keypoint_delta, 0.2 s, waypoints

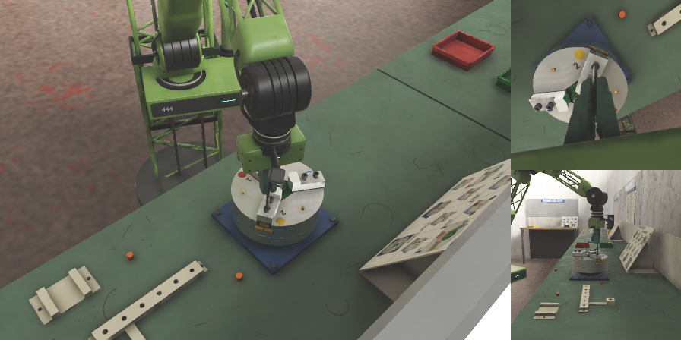R 40 651 574, 0 100 0, -94 0 -33, 5. Base. Camera 838, 2 72 70, 100 -2 0

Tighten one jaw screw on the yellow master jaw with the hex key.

R500500500496500491504500509 B500500500
